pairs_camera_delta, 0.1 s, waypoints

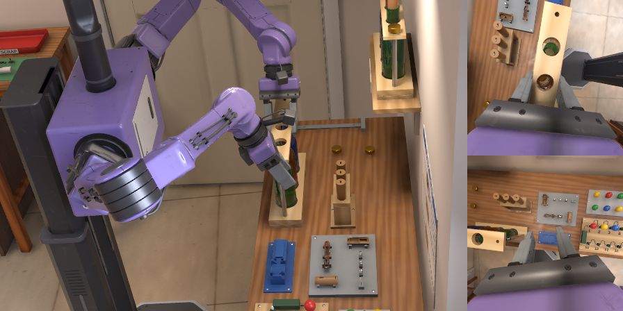R 110 41 1660, 54 64 56, 15 58 -80, 44. L 117 -68 1878, 7 97 22, -98 3 17, 47. Base. Camera 1288, -13 -79 -60

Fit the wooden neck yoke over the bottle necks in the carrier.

R: position x=+0 y=+0 z=+0 rotation rx=+0.3 ry=-0.1 rz=-0.2 | L: position x=+1 y=+12 z=+10 rotation rx=+0.2 ry=-0.9 rz=-0.3 grip=-10 | base forward=+0 left=+0 turn_left=+0.0
